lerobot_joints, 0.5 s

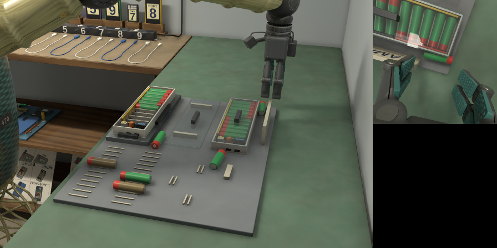R joints 123 -17 45 52 -29 -76 48, 825 297 85, 0 0 -100, 0 100 0, 77. Torso joints 458. Camera 879 -876 541, -22 87 -44, 97 25 1
{"j1.pos": 123.1, "j2.pos": -17.3, "j3.pos": 45.2, "j4.pos": 52.4, "j5.pos": -29.4, "j6.pos": -76.1, "j7.pos": 47.8, "grip.pos": 69, "t1.pos": 457.8}

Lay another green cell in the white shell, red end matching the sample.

{"j1.pos": 122.3, "j2.pos": -17.6, "j3.pos": 44.5, "j4.pos": 53.0, "j5.pos": -29.5, "j6.pos": -74.7, "j7.pos": 47.9, "grip.pos": 69, "t1.pos": 457.7}
